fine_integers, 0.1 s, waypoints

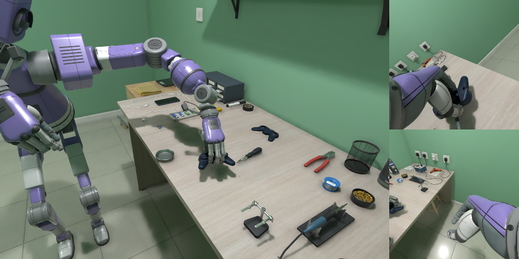R 540 97 261, -25 44 -87, 97 9 -23, 8, tips 15 31 124, 15 63 125, 6 44 75, -10 40 66. L 545 526 64, 7 -3 -100, -96 25 -8, 37, tips 17 -18 124, 21 -64 124, 4 -76 125, -13 -75 121. Camera 1074 158 550, -75 43 -50, 49 87 1
53984,9671,26083,-18218,-18978,-2019,760,1500,3064,12422,1528,6277,12548,624,4371,7465,-1000,4028,6605,54537,52639,6361,-18923,24514,-1024,3715,1694,-1799,12421,2088,-6441,12425,446,-7586,12532,-1272,-7519,12149

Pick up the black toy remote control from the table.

53974,9658,26095,-18218,-18979,-2024,746,1531,3029,12497,1513,6272,12576,607,4362,7404,-999,4047,6658,53632,51743,8581,-21127,23893,-1123,2214,1466,-4904,11570,2068,-5240,12032,464,-6186,12130,-1230,-6995,12055
